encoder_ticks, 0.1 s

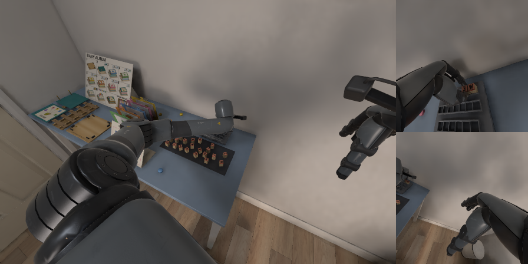R joints 94 67 -55 120 -99 94 -107, 440 -53 382, 0 0 -100, 100 0 0, 96, tips 17 -13 122, 29 106 123, 6 107 125, -18 107 121. L joints 34 52 -47 86 24 -66 77, 670 343 42, 3 0 -100, -84 -54 -2, 2, tips 16 -34 123, 25 -60 124, 6 -45 63, -14 -43 56. Torso joints 665. Camera 111 52 621, 53 45 -72, 65 -76 0
3115,2813,1420,3416,921,3121,831,96,17,-13,122,29,106,123,6,107,125,-18,107,121,2439,2635,1518,3021,2321,1293,2922,2,16,-34,123,25,-60,124,6,-45,63,-14,-43,56,665

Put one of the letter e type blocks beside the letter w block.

3115,2812,1419,3415,921,3121,830,96,17,-13,122,29,106,124,6,107,125,-18,107,121,2438,2635,1518,3020,2321,1294,2922,3,16,-33,123,25,-61,124,6,-45,64,-13,-43,56,665
